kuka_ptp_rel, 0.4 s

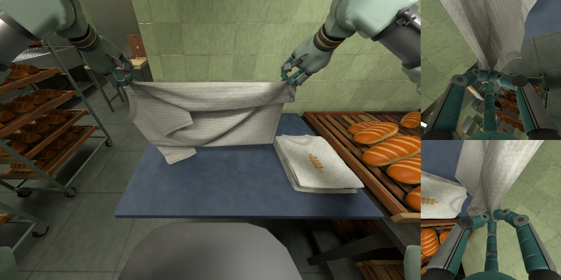R joints 108 45 -73 93 116 -116 84, 611 -277 423, 60 0 -80, 80 0 60, 4, tips 0 -4 147, 11 7 147, -10 8 147. L joints 108 47 -72 93 116 -116 83, 609 295 423, 60 0 -80, -80 -1 -60, 4, tips 0 8 146, 10 -7 146, -6 -7 146. Torso joints 354. Base. Head 0 42. Camera 110 0 595, 74 0 -67, 0 -100 0

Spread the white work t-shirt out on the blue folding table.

R: PTP_REL {A1 -3.16, A2 -0.74, A3 0.85, A4 -1.35, A5 -4.44, A6 2.98, A7 -2.51}
R: GRIP(41.6)
L: PTP_REL {A1 -3.13, A2 -0.75, A3 0.80, A4 -1.49, A5 -4.16, A6 2.85, A7 -2.60}
L: GRIP(38.3)
